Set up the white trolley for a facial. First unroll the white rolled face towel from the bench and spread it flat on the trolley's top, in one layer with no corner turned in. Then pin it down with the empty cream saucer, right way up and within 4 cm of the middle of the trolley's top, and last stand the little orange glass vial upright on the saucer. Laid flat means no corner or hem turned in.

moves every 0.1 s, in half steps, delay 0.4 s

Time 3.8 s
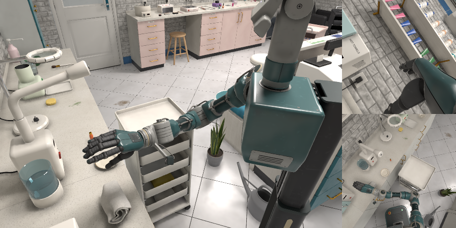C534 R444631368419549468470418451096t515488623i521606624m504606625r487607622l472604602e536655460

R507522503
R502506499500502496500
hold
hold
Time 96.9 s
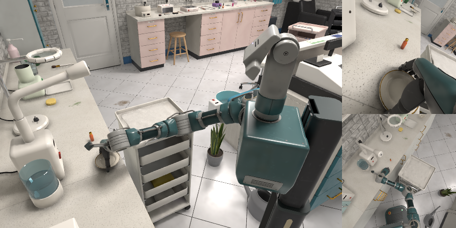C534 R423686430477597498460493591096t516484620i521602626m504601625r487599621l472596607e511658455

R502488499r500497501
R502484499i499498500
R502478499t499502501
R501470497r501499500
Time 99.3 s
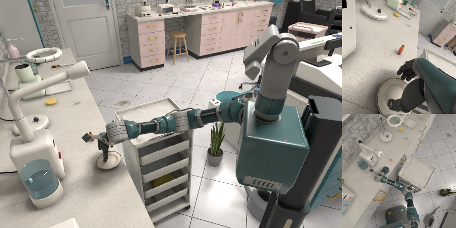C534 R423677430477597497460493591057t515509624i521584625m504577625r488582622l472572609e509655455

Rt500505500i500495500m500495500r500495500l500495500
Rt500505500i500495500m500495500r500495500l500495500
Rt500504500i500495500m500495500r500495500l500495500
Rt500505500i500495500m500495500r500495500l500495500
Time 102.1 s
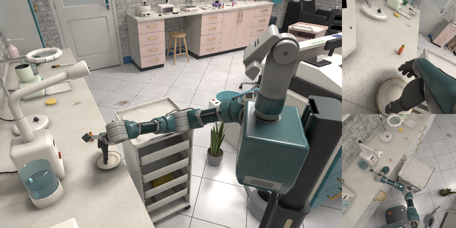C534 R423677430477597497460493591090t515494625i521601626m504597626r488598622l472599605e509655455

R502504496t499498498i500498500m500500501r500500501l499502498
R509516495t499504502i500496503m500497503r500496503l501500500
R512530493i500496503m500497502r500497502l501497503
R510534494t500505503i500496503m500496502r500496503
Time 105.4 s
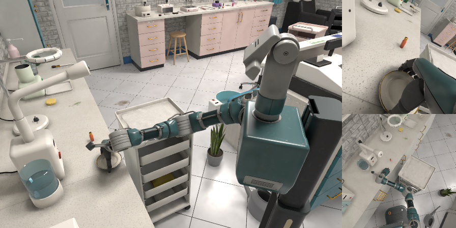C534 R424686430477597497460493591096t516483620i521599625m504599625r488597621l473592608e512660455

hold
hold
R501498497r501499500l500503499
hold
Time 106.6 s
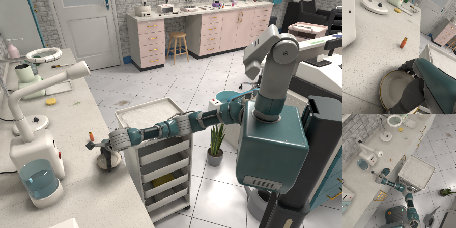C534 R424685429477597497460493591096t515484621i521599625m504599626r488598621l473595607e512659455

R502492496t499503501r501497501
hold
R502498499
Rr500499500
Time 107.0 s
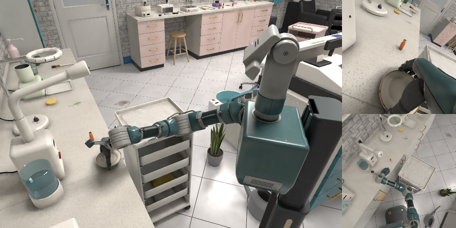C534 R424682429477597497460493591096t515484621i521599625m504599626r488598621l473595607e511658455

hold
hold
R505490504
R510480513
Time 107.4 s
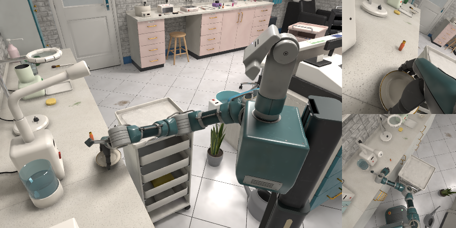C534 R424681429477597497460493591096t515483621i521599625m504599626r488598622l473595607e511658455

R514470524500502500500
R517468532e506486529
R524474548500506500500t500504501i499496501r501498500e514490538
R534484566500512500500e525498546
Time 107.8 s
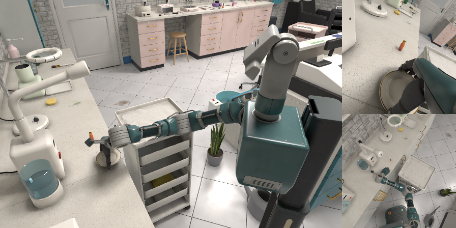C534 R425680430477597497460493591096t515483621i521599625m504599626r488598622l473595607e512658456

R540492579500518500500e533504548
R543494584500518500500
R543496584502518499500
R543498584502518499500
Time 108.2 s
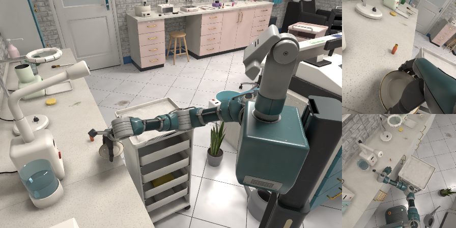C534 R428675437477597497462493592096t515483621i521599626m504599626r488598622l473595607e513656461

R540498583500520500500
R541502585499518498500e543498544
R541504585500518500500e545496545
R543506584502516499500e547498544
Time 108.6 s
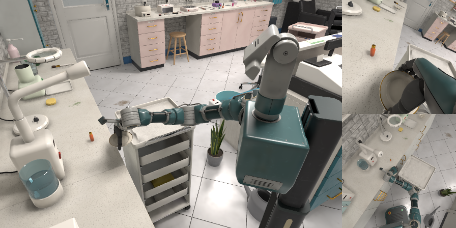C534 R436674454477597500473493596096t516484621i521599626m504599626r488598621l473595607e521657471

R543510584502514499500e549500539
R540512583502514499500e550498538
R542516582500514500500
R542518582500512500500
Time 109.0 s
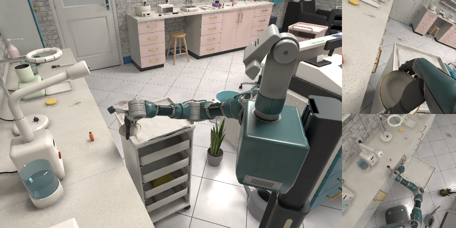C534 R445675474477597503488494599096t516484621i521599626m504599626r488598621l473595607e532658482

R542518582500512500500
R540520583500512500500
R539520581500512500500
R541520580502510499500e549488527
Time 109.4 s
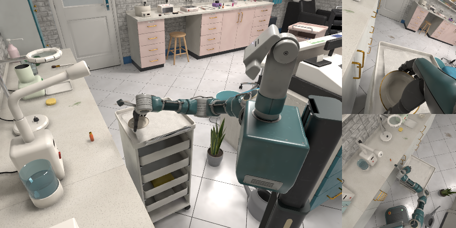C534 R454678492478597506497494600096t516484621i521599626m504599626r488598621l473595607e543657489

R540522579502510499500e548486525
R539524577501510502500t498503501i500495501m501497500r500497501
R528532555501508502500
R516542530
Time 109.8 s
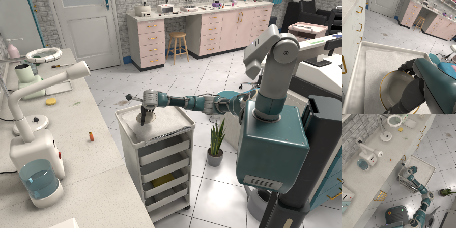C534 R462683509478597507505494600096t516484621i521599626m504599626r488598621l473595607e553656495

R505544509500502500500m500498500r500499500
R502538499
R501528497
R501520497
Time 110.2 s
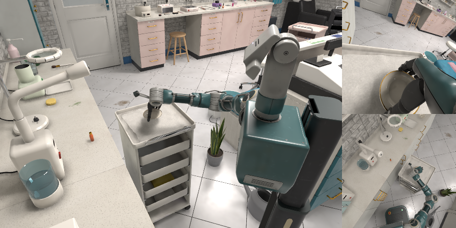C534 R469689523479597509511493599096t515483621i521598626m504599626r488598622l473595607e560656497

R501510497
hold
Rt500507502i500496500m500497500r500499500
R501500497
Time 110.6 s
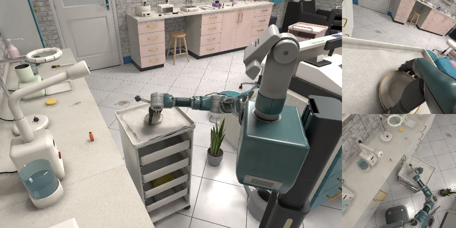C534 R469696524479597509511494599096t515483621i521598626m504599625r488598622l473595607e560658496

hold
Rt500504500i500498500m500499499r500502500l500503499
Rt499498499i500507498m500507498r500509498l500507497
Rt499495497i500514495m500513496r500513496l499515491
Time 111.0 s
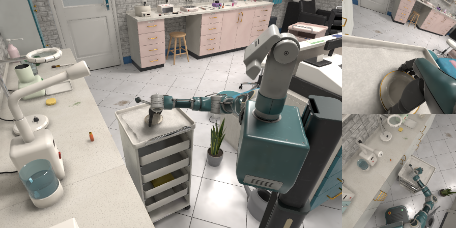C534 R469698524479597509511493599096t515483621i521598626m504599625r488598622l473595607e560659496

Rt499494496i500514494m500514496r500515495l500513492
Rt500496497m500510496
Ri500504498m500505498l500506496
Rt501499500
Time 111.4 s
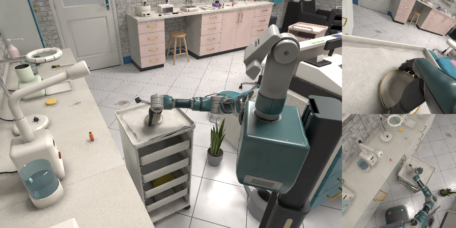C534 R469698524479597509511494599096t515484621i521603624m504603624r487604621l473599605e560659496

Ri500502499m500502499r500502499l499504497
R502488499t500498499m500502499
R502470499
R498452497t497496498i500503498m500503498r500503498l500503497
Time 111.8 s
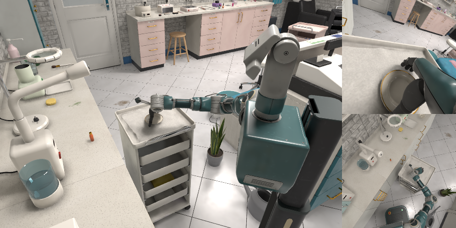C534 R469698524479597509511493599096t515479618i521614619m504615620r487616616l473610598e560659496

R493442492t500498499i500501499m500501499r500501499l500501499
R483438487t499496497i500504497m500504497r500504497l500503497e474480504
R474440483t501499499i500501499m500501499r500501499l500502498
R472452484t500497498i500503498m500503498r500503498l499504496
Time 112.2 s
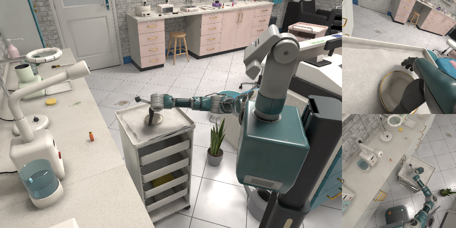C534 R469696524479597509511494599096t516477617i521616618m504617619r487617616l472614595e560658496

R477466486
R488478491
hold
hold
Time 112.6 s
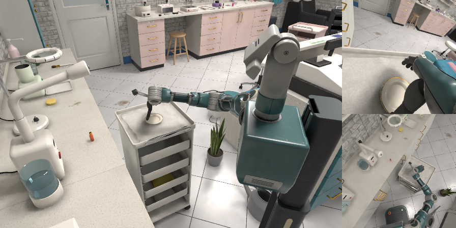C534 R466684522479597509511494599096t515474615i522619615m504620617r487621613l472615594e556654497

hold
hold
Rt500502502i500498503m501499501r500497501
Rt500507505i501492506m501495504r500474505l500490507
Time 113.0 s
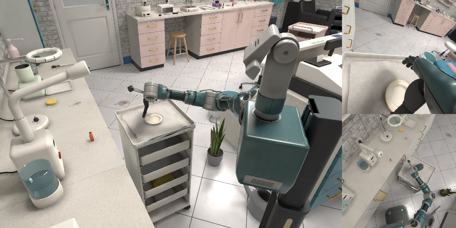C534 R462679521479597509511494599096t515472614i522621614m504622616r487622612l472616594e551653496

Rt501512507i502491507m502489507r501431489l503453512
Rt502513507i502488507m502487508r502424461l506428490
Ri501491505m502489506r503449451l506437462
Rt500505502m501494503r502483467l503469454
Rl501495474
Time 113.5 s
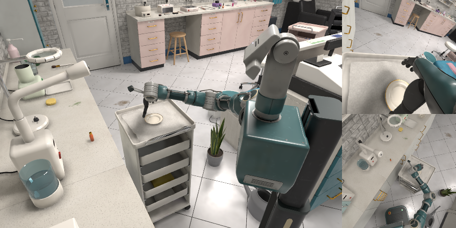C534 R462679521479597509511494599096t515476617i522617618m505619618r487607616l472610599e551653496

Rr500500498l501500494
Rt499500500r500500496l501500497
hold
Rr500500498l500500498
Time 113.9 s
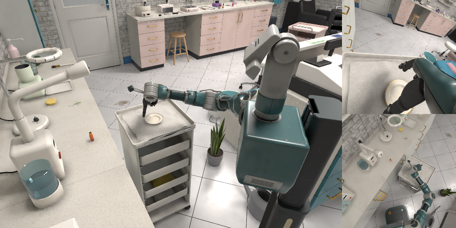C534 R463679521479597509511494599096t516487623i523605625m507607625r490541571l478539565e551653496

Rr500500499l500500499
hold
Rt500502501i500499500m500498500
R490494483499496505500
